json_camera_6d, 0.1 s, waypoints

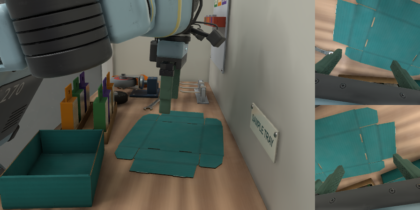R 25 -11 650, -7 96 28, -18 26 -95, 110. L 25 -58 846, -3 96 28, -11 27 -96, 110. Base. Camera 1124, 2 -96 -27
{"right": {"position": [0.025, -0.011, 0.650], "rotation": [0.981, 0.112, -0.157, -0.182, 0.261, -0.948], "gripper": 0.110}, "left": {"position": [0.025, -0.058, 0.846], "rotation": [0.994, 0.054, -0.096, -0.108, 0.273, -0.956], "gripper": 0.110}, "base": [0.000, 0.000, 0.000]}

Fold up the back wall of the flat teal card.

{"right": {"position": [0.025, -0.011, 0.650], "rotation": [0.981, 0.113, -0.157, -0.182, 0.261, -0.948], "gripper": 0.110}, "left": {"position": [0.047, -0.046, 0.860], "rotation": [0.993, 0.057, -0.102, -0.113, 0.272, -0.956], "gripper": 0.110}, "base": [0.000, 0.000, 0.000]}
